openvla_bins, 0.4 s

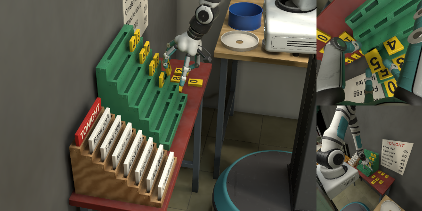R 66 -150 1973, -41 68 61, -89 -43 -12, 67, tips 0 -41 146, 113 -36 129, 26 33 147, -26 33 147, -113 -37 129. Base. Camera 1191, -1 -82 -58

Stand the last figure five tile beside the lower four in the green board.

124 133 126 125 140 134 84 128 128 128 128 128 128 127 128 128 129 128 128 128 128 128 128 128 128
